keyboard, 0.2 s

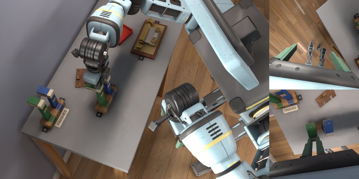R -117 942 560, 0 100 0, 35 0 94, 13. L 138 889 362, 0 100 0, -35 0 94, 110. Base. Camera 1127, 2 87 50, 100 -2 0

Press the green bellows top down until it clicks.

R> f7 w1
